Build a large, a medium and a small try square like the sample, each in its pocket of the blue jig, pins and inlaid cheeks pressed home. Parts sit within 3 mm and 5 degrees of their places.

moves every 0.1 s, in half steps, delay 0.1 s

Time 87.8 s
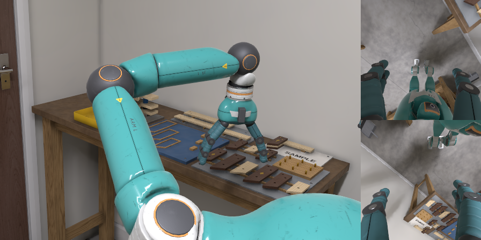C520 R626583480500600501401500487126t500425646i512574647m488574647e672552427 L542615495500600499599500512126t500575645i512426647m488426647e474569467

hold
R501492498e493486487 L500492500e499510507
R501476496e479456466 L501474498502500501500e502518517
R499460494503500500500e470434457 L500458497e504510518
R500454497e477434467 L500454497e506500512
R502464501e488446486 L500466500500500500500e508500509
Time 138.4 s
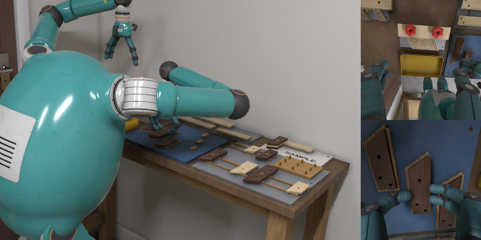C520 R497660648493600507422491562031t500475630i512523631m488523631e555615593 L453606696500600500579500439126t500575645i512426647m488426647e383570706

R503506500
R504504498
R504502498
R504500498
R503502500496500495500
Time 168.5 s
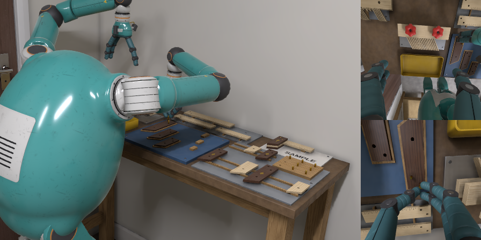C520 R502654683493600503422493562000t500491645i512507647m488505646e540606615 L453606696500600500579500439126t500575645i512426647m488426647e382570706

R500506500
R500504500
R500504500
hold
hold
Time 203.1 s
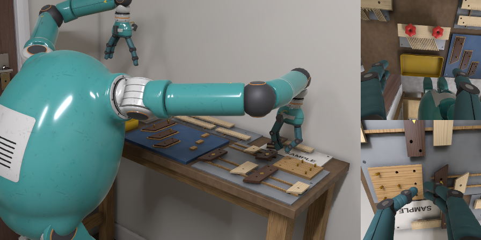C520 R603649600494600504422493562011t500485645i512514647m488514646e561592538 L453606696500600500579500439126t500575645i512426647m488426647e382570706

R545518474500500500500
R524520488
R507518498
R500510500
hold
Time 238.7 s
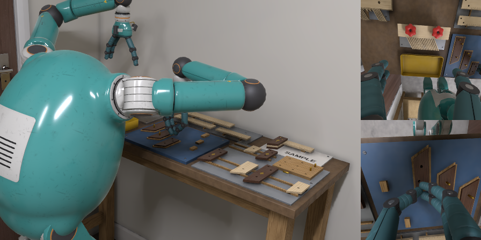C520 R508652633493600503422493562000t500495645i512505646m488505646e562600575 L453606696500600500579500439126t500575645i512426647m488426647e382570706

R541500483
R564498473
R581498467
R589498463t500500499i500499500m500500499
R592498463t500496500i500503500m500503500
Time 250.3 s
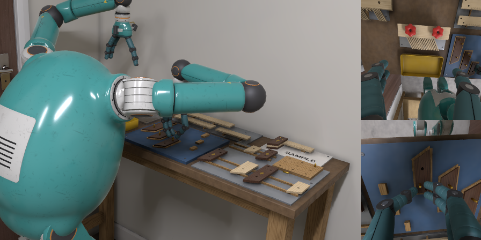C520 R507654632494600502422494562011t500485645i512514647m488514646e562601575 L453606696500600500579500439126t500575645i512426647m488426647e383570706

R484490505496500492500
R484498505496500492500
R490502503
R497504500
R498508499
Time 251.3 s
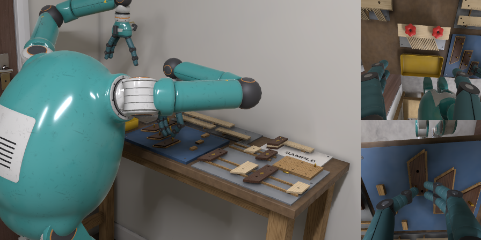C520 R504654632500600500422500562010t500487644i512514647m488514646e560601583 L453606696500600500579500439126t500575645i512426647m488426647e383570706

R500520500
R500524500t500497503
Rt500496503
Rt500495504
Rt500494504
Rt500493505
R499520502t500492505
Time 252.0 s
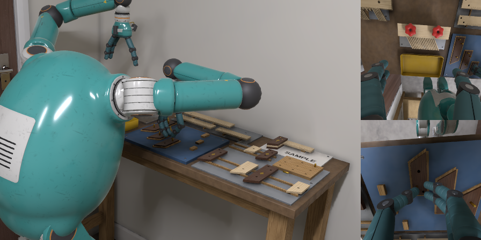C520 R504654632501600500422501562008t500488643i512514647m488514646e560601583 L452606696500600500579500439126t500575645i512426647m488426647e383570706

R499504502
R504486498t500491505
R530472490
R560466481t500498500
R581480474500500503500t500504497
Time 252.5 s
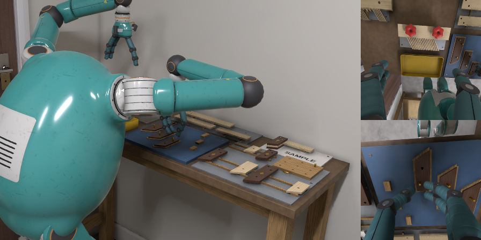C520 R509650631500600500422500562017t500480649i512514647m488514646e561599580 L453606696500600500579500439126t500575645i512426647m488426647e383570706

R593494471t500505497
R597502469502500501500
R597502469502500501500e500478409
R597500469e494476422
R598500467500500500500e491478430
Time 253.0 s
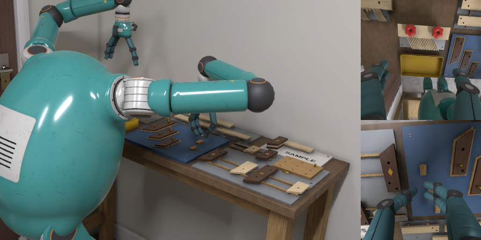C520 R535648623498600501422498562012t500484646i512514647m488514646e563594555 L453605696500600500579500439126t500575645i512426647m488426647e382570706

R597502469
R597502469502500501500
R597502469
R597500469
R596500471500500500500
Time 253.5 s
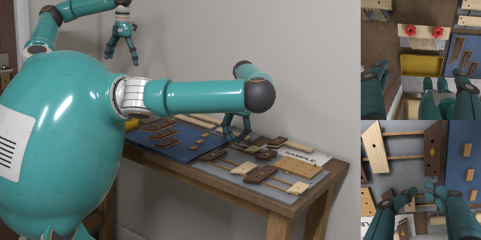C520 R562649615497600502422496562012t500484646i512514647m488514646e561589539 L453606696500600500579500439126t500575645i512426647m488426647e382570706

R596502471
R597502469502500501500
R597502469
R599502470
R596502471500498500500e507508518
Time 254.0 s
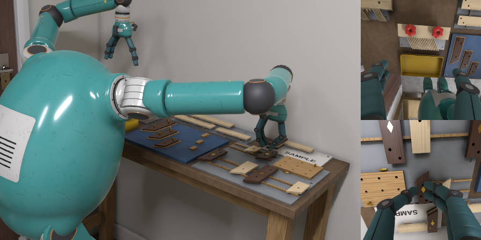C520 R592649606496600503422495562012t500484646i512514647m488514646e560590537 L453605696500600500579500439126t500575645i512426647m488426647e382570706

R597502469e508508526
R596500471500500500500
R596500471
R592504473503500500500
R576510478
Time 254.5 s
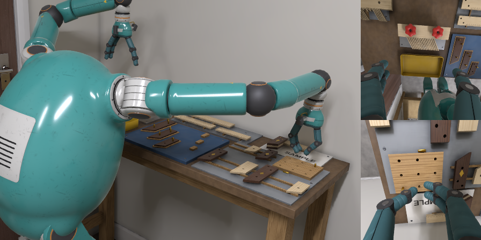C520 R619649597494600505422493562012t500484646i512514647m488514646e563595549 L453606696500600500579500439126t500575645i512426647m488426647e382570706

R553516483
R529520492
R510520497
R501512498
hold
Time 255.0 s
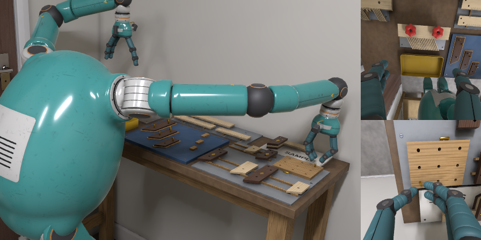C520 R626654595495600505422493562012t500484646i512514647m488514646e564598556 L453606696500600500579500439126t500575645i512426647m488426647e382570706

hold
hold
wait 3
R502504501
R502510501
R500514500
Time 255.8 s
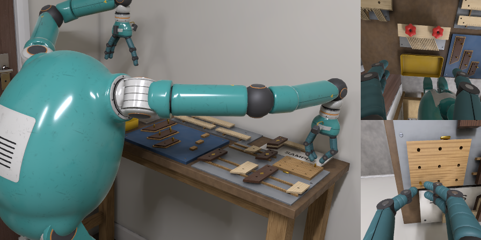C520 R626654595495600505422493562012t500484646i512514647m488514646e564598556 L453606696500600500579500439126t500575645i512426647m488426647e382570706

R500514500
R500512500
R500512500
hold
hold
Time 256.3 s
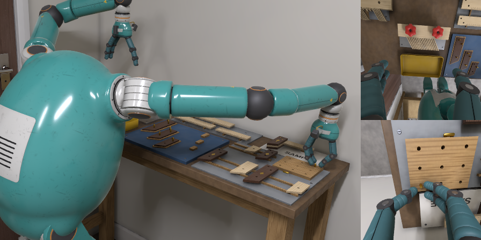C520 R626657595495600505422493562012t500485646i512514647m488514646e564600556 L453606696500600500579500439126t500575645i512426647m488426647e382570706

R499502502t500505500i500495500m500496500
Ri500494500m500495500
R500502500t500505500i500494499
Rt500505500i500494499m500495500
Rt500505500i500495500m500495500
Rt500505500i500499500m500495500
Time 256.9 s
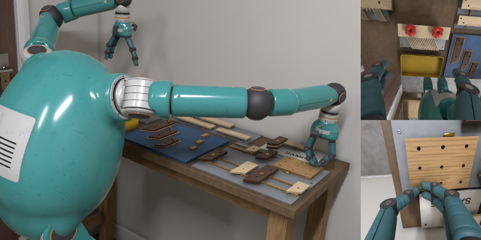C520 R626657595495600505422493562001t500490646i512508647m488509647e564600556 L453606696500600500579500439126t500575645i512426647m488426647e382570706

Rt500502499i500498499m500499500
Rt500504497i500495497m500498498
Rt500504497i500493497m500498498
Rt500506497i500492497m500497498
R500496500t500504499i500494498m500499500
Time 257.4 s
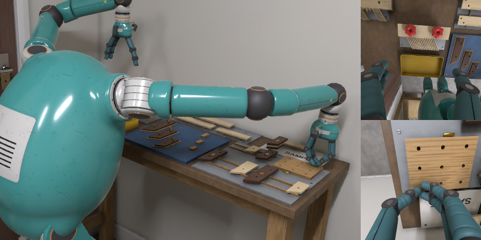C520 R626658595495600505422493562000t500493645i512508647m488505645e564600556 L453606696500600500579500439126t500575645i512426647m488426647e382570706

R500488500t500502500i500495499m500500501
R500472500
R496458502i500495498
R470458512
R439464523e494470442
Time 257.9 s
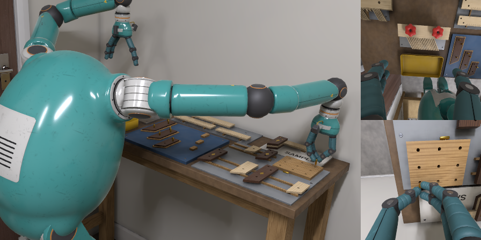C520 R626652595495600505422493562000t500492646i512507647m488504646e564598556 L453606696500600500579500439126t500575645i512426647m488426647e382570706

R416480531499500502500e491472440
R405494535e489480446
R399500536t500504498i500495498m500499499e492484458
R401500537t500505498i500494498e492484468
R402498535t500506497i500494497m500498499
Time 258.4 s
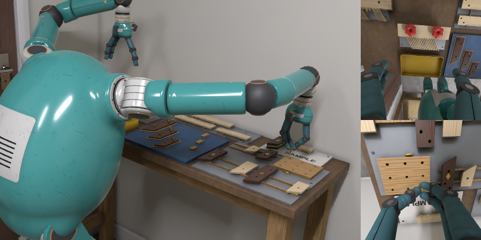C520 R603647603495600504422494562000t500492646i512507647m488504646e561591541 L453606696499600500579500439126t500575645i512426647m488426647e383570706

R403500537i500493497
R402500538
R402500538499500502500t500504498
R403498537t500503499m500499500
R402498535i500494497m500500499
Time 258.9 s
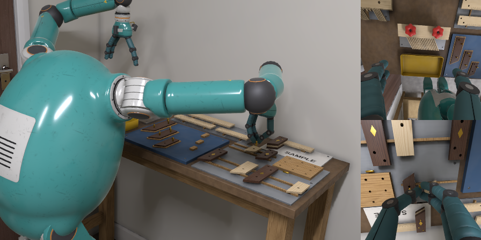C520 R576647613495600503422494562000t500493645i512507647m488504645e561589539 L453606696500600500579500439126t500575645i512426647m488426647e382570706

R402500535e506502528
R403500537t500502499i500495498m500501500
R403500537
R402500538
R402498538
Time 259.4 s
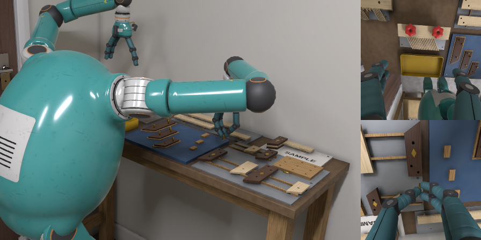C520 R548647623494600503422494562000t500492645i512507647m488504645e562591547 L453606696500600500579500439126t500575645i512426647m488426647e383570706

R403498537
R403500537e501512574
R402500535e495510585
R409502533e492512582
R418506530499500502500e488514577
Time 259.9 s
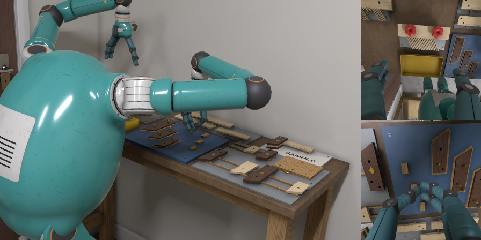C520 R518647634494600503422494562000t500492645i512507647m488505645e563596572 L453606696499600500579500439126t500575645i512426647m488426647e383570706

R443516522
R470528510
R488526503
R499514502
hold
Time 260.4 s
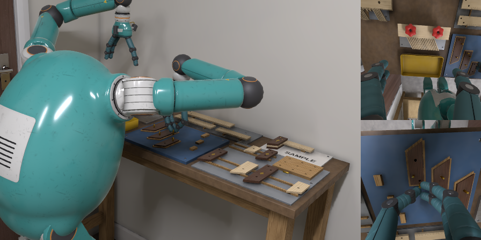C520 R508651638494600502422494562000t500492645i512507647m488505645e561600580 L453606696500600500579500439126t500575645i512426647m488426647e383570706

hold
R500500500
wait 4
R497504498
R496510495
R498512496
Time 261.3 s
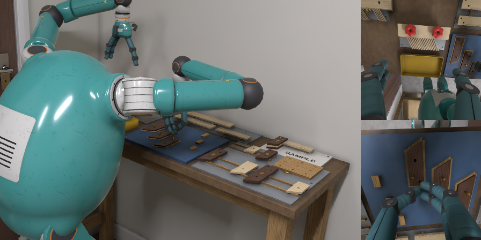C520 R507653637493600503422493562000t500492645i512507647m488505645e561600580 L453606696500600500579500439126t500575645i512426647m488426647e382570706

R498510499
R500506500
R500504500
R500504500
R500504500
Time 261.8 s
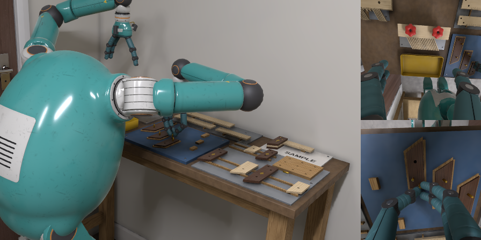C520 R507655637493600503422493562000t500492645i512507647m488505645e561602580 L453606696500600500579500439126t500575645i512426647m488426647e382570706

hold
R500502500
hold
hold
hold
R500502500t500506498i500492496m500497499
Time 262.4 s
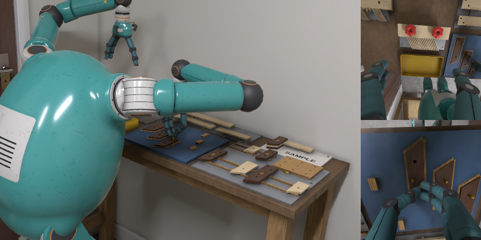C520 R507656637493600503422493562000t500492645i512507647m488505645e561602580 L453606696500600500579500439126t500575645i512426647m488426647e382570706

R500504500i500492497
Rt500502499i500498499m500499500
Rt500498500i500501500m500502500
Rt500497500i500502500m500504500
Rt500496500i500503500m500505500
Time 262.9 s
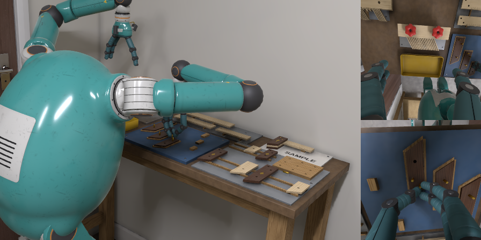C520 R507656637493600503422493562000t500492645i512508647m488504645e561602580 L453606696500600500579500439126t500575645i512426647m488426647e382570706

Rt500495500i500504500m500506501
Rt500494500i500505500m500506501
Rt500496500m500505501
Rm500504501
hold
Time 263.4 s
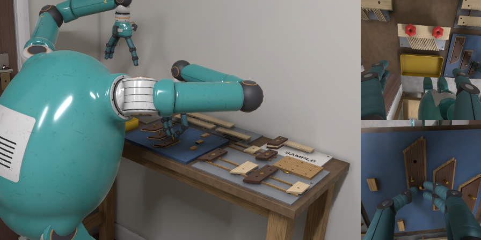C520 R507656637493600503422493562010t500485645i512513647m488512646e561602580 L453606696500600500579500439126t500575645i512426647m488426647e382570706

R500498500
R499492502m500501500
R496486502
R492482501498500496500
R488482503498500493500
R484490505496500492500
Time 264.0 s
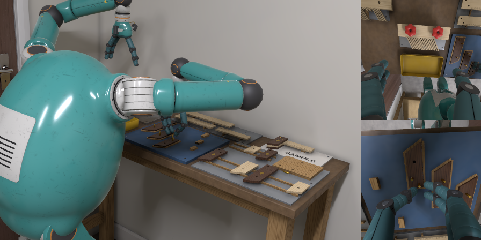C520 R506653637495600502422495562011t500485645i512514647m488514646e560601581 L453606696500600500579500439126t500575645i512426647m488426647e382570706

R484498505496500492500
R490502503
R497506500
R500508500
R500510500
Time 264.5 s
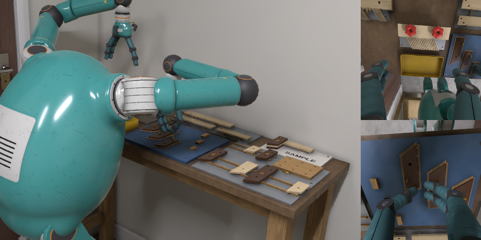C520 R503653638500600500422500562011t500485645i512514647m488514646e558600587 L453606696500600500579500439126t500575645i512426647m488426647e382570706

R500510500
R501512498
R501514498t500499501
R501518498500500500500
R501520498t500497502
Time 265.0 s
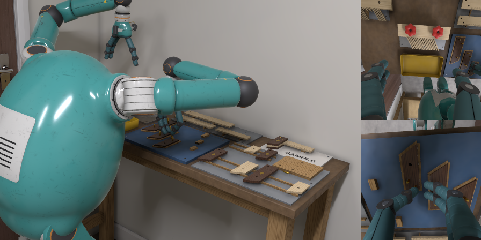C520 R503654638500600500422500562010t500487644i512514647m488514646e559601587 L453606696500600500579500439126t500575645i512426647m488426647e382570706

R500524497
R498524499t500495503
hold
Rt500494504
Rt500493504
R498520499t500492505
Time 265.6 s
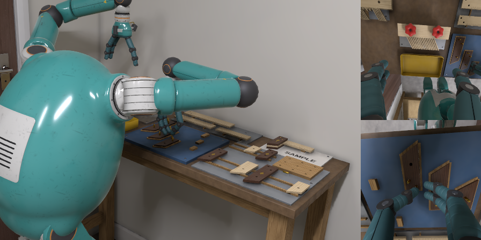C520 R504654638501600500422501562009t500488643i512514647m488514646e558601587 L453606696500600500579500439126t500575645i512426647m488426647e382570706

R500506500
R500490500t500492505
R500472500t500492504
R500458500t500498501
R500464500t500503498
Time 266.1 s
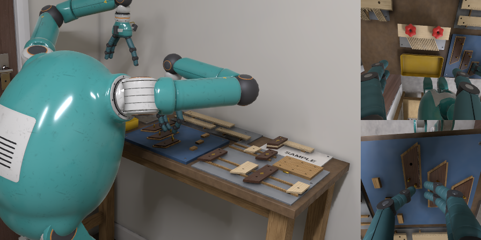C520 R503650638500600500422500562017t500480648i512514647m488514646e559600587 L453606696500600500579500439126t500575645i512426647m488426647e382570706

R500478500t500505497
R502490501
hold
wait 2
Rt500497501i500503500m500503501
Rt500483505i500517504m500517505
